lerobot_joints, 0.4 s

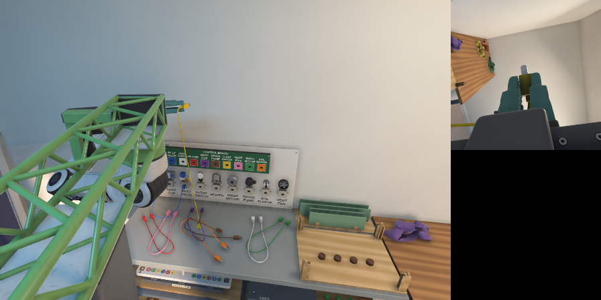R joints -70 72 59 125 -144 -46 -51, 650 -84 644, 8 -100 4, 0 4 100, 15. Torso joints 538. Base. Camera -387 -212 930, 91 -4 -42, -4 -100 0
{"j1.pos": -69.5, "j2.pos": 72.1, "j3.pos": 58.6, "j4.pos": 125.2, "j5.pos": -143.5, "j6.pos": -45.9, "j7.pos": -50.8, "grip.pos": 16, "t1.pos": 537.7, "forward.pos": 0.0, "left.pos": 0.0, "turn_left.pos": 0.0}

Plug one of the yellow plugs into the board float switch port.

{"j1.pos": -65.9, "j2.pos": 76.0, "j3.pos": 48.6, "j4.pos": 120.4, "j5.pos": -144.2, "j6.pos": -45.8, "j7.pos": -59.0, "grip.pos": 0, "t1.pos": 538.4, "forward.pos": 0.2, "left.pos": 0.0, "turn_left.pos": 0.0}
